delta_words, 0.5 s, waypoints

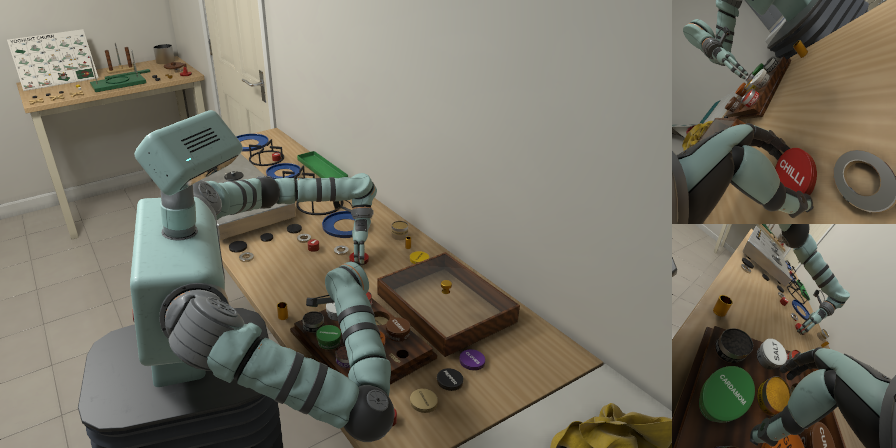R -10 884 1053, 0 100 0, 10 0 100, 70, tips 13 -2 105, 20 80 105, 5 80 105. L 31 957 1421, 0 100 0, 1 0 100, 53, tips 12 -5 105, 20 -71 106, 6 -70 105. Base. Camera 969, -2 51 86, 100 4 0

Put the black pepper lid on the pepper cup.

R right 112 near 61 cw 5 close 1t500501500i500500500m500500500 L up 14 cw 1 close 16t501480498i499508499m500510498 B500500500
